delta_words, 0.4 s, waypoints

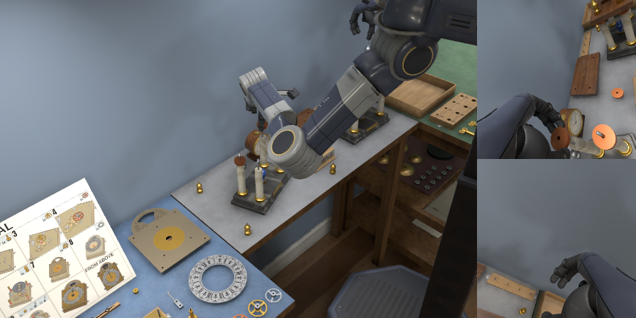R 371 755 1556, 0 100 0, -54 0 84, 42, tips 14 18 124, 24 75 125, 6 75 125, -10 40 66, -22 39 59. L 15 865 1218, -7 100 1, -15 0 -99, 27, tips 15 -24 124, 24 -66 126, 6 -67 125, -10 -43 56, -22 -42 51. Base. Camera 1889, -4 63 77, 100 7 0

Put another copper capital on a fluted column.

R right 0 close 1t500500500i500500500m500500500r500500500l500500500 L down 21 close 15t502485496i498510497m500506498r500500501l501501500 B500500500
